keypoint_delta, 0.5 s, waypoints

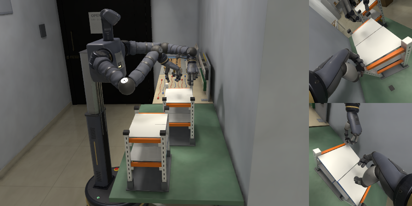R 97 507 1718, 0 100 1, 96 0 27, 40, tips 15 19 124, 23 74 125, 6 75 125, -10 40 66, -21 39 60. L 226 579 1872, -1 100 1, 7 -1 100, 14, tips 8 -32 123, 23 -53 122, 4 -69 126, -10 -43 56, -22 -41 51. Base. Camera 903, -1 36 93, 100 4 0

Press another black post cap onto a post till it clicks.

R501501499503500501495500499t500500500i500500500m501500500r500500500l500500500 L503499499502500523500500477t503514500i501482502m499488499r500500503l501501501 B500500500
